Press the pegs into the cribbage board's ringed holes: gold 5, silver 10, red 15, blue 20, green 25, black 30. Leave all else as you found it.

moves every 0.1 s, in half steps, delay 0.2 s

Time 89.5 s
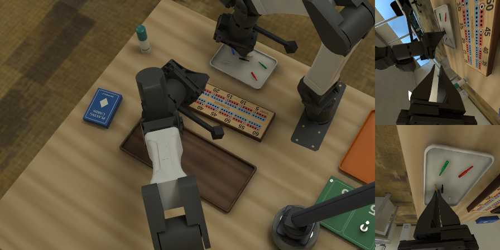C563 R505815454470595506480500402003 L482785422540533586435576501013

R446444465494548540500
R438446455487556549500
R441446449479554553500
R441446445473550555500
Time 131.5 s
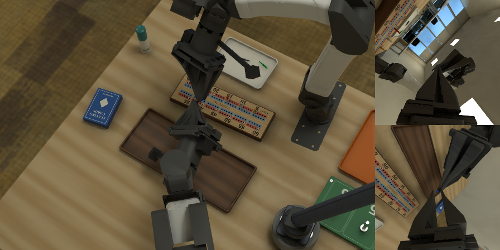C563 R479777401449572453458431441017 L477778402533493594439422515001

R498502498521532525500 L502498496480468471500
R500502498519528523500 L504496498483472475500
R498502500513520517500 L504492500489482483500
L502490500494490492500
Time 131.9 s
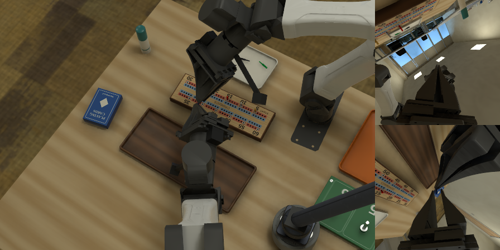C563 R479777401428566478457433440017 L478779401510504599421439511001

hold
hold
hold
R502500500500500500484
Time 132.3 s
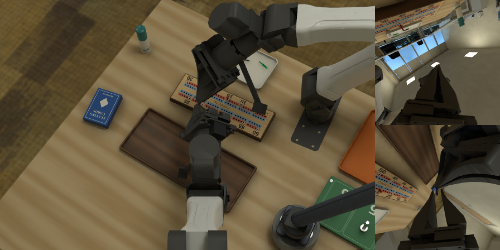C563 R478778401425564482457433440017 L478779401506507600419442509001

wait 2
R500500496
hold
R500500498
hold
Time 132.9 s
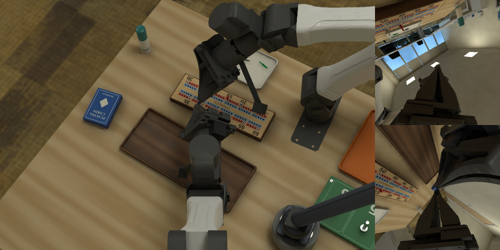C563 R479778401425564483457433440004 L478778401506507600419442509001

hold
L502494502502500500512
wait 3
R502498508
R507496526
